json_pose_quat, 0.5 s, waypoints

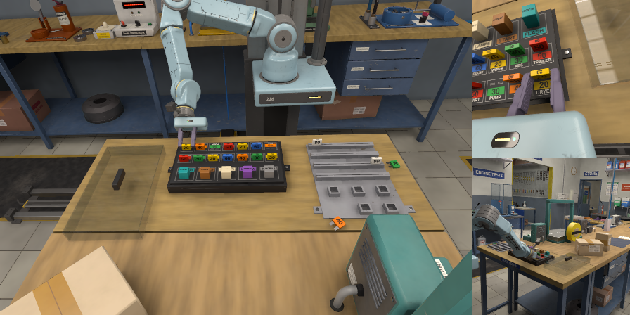R 495 -358 914, 87 -2 -49, -2 -100 1, 29. Base. Camera 1219 -158 1485, -75 -3 -66, 0 100 -5
{"arm": {"position": [0.495, -0.358, 0.914], "rotation": [0.010, 0.862, -0.006, 0.507], "gripper": 0.029}, "base": [0.000, 0.000, 0.000]}

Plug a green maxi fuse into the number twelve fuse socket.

{"arm": {"position": [0.495, -0.357, 0.935], "rotation": [0.013, 0.862, 0.000, 0.507]}, "base": [0.000, -0.001, 0.000]}
